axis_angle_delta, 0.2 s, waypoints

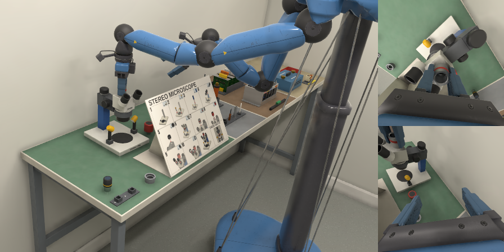R 578 -125 279, 75 14 -64, 47 -80 38, 94. L 718 105 233, 0 0 -100, 12 -99 0, 33. Base. Camera 362 1542 857, 5 -89 -46, -99 -11 11

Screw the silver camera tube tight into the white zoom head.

right position: 0.0 0.0 0.0
left position: 0.0 0.0 0.0; rotation: 0.06 0.33 0.94 0.1; gripper: 4.8
base: 0.0 0.0 0.0
